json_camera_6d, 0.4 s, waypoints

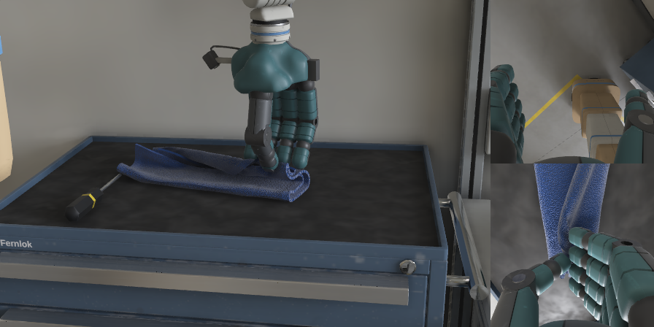R 45 -18 1116, 4 94 33, 44 -32 84, 0, tips 0 -16 180, 43 6 183, 14 6 183, -14 6 183, -43 6 183. L -924 42 924, 3 95 32, 82 -20 53, 156, tips 0 97 180, 43 -93 183, 14 -93 183, -14 -93 183, -43 -93 183. Camera 407, -3 -95 -32
{"right": {"position": [0.045, -0.018, 1.116], "rotation": [-0.899, -0.113, 0.423, 0.436, -0.317, 0.842], "gripper": 0.000, "thumb": [0.000, -0.016, 0.180], "index": [0.043, 0.006, 0.183], "middle": [0.014, 0.006, 0.183], "ring": [-0.014, 0.006, 0.183], "little": [-0.043, 0.006, 0.183]}, "left": {"position": [-0.924, 0.042, 0.924], "rotation": [-0.565, -0.247, 0.787, 0.825, -0.200, 0.529], "gripper": 0.156, "thumb": [0.000, 0.097, 0.180], "index": [0.043, -0.093, 0.183], "middle": [0.014, -0.093, 0.183], "ring": [-0.014, -0.093, 0.183], "little": [-0.043, -0.093, 0.183]}}

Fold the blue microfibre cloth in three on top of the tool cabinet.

{"right": {"position": [0.042, -0.003, 1.111], "rotation": [-0.895, -0.118, 0.430, 0.444, -0.311, 0.840], "gripper": 0.000, "thumb": [0.000, 0.014, 0.165], "index": [0.043, -0.006, 0.178], "middle": [0.014, -0.006, 0.178], "ring": [-0.014, -0.006, 0.178], "little": [-0.043, -0.006, 0.178]}, "left": {"position": [-0.923, 0.042, 0.924], "rotation": [-0.565, -0.247, 0.787, 0.825, -0.199, 0.529], "gripper": 0.156, "thumb": [0.000, 0.097, 0.180], "index": [0.043, -0.093, 0.183], "middle": [0.014, -0.093, 0.183], "ring": [-0.014, -0.093, 0.183], "little": [-0.043, -0.093, 0.183]}}
